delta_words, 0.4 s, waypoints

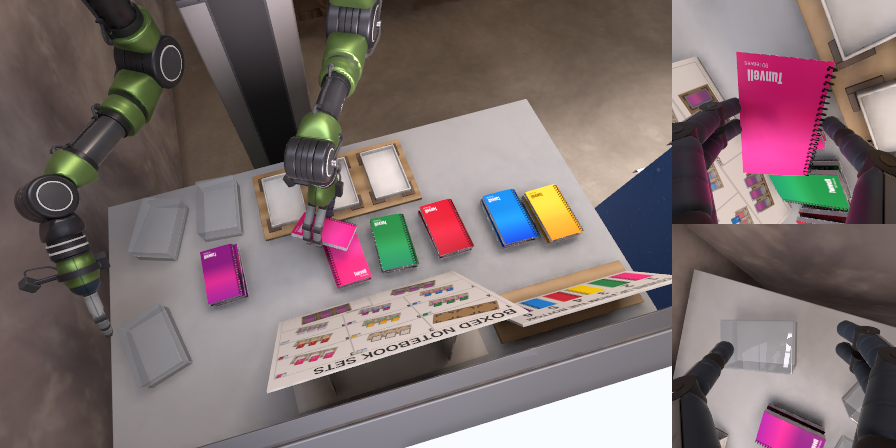R -509 720 154, -19 91 -37, -61 19 77, 102, tips 0 -60 146, 12 59 147, -12 59 146. L -78 791 346, -10 92 -38, 31 39 87, 78, tips 0 47 145, 12 -47 147, -12 -48 147. Base. Camera 881, -5 91 40, 100 6 0

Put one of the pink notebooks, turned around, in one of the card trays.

R right 0 open 1t500500500i500500500m500500500 L left 38 up 4 away 44 tipaway 8 ccw 41 tipleft 8 close 15t500486499i500513500m500511499 B500500500
